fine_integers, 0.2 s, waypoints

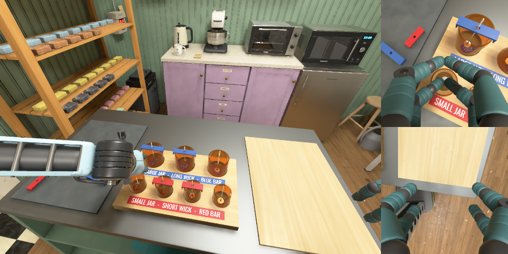R 283 -381 233, 20 -1 -98, -4 -100 0, 76, tips 19 -46 131, 19 46 131, -19 46 131, -19 -47 131. L 492 159 118, 59 13 -80, 21 -98 0, 0, tips 19 6 130, 19 -7 130, -19 -8 131, -19 8 130. Base. Camera 138 -5 546, 78 -3 -62, -4 -100 0
28332,-38125,23250,31184,-631,3231,7630,1852,-4613,13137,1857,4636,13131,-1857,4599,13126,-1857,-4655,13125,49150,15892,11823,-28985,-3026,-9733,0,1857,619,13040,1857,-701,13039,-1857,-787,13081,-1857,772,13048,0,0,0

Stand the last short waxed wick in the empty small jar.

28332,-38137,23245,31180,-630,3237,7662,1829,-4617,13165,1857,4723,13120,-1857,4667,13119,-1857,-4655,13125,49173,16033,11879,-28980,-3022,-9732,0,1857,424,12956,1857,-319,12854,-1857,-409,12881,-1857,378,12874,1,-5,1
